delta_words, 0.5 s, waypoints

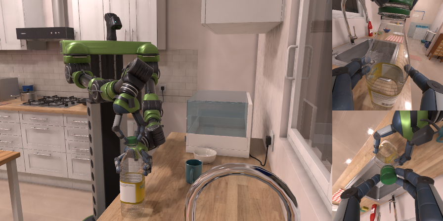R -117 282 873, 14 97 -19, 81 0 59, 29, tips 0 -23 145, 12 24 147, -12 22 146. L -117 396 876, -1 25 -97, -100 0 1, 73, tips 0 45 145, 12 -45 146, -12 -46 146. Camera 558, 0 21 98, 100 0 0

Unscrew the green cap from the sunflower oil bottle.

R left 2 up 2 near 2 ccw 65 close 15t500509497i500490497m500492498 L right 0 tipaway 0 close 15t500471494i500525497m500525497
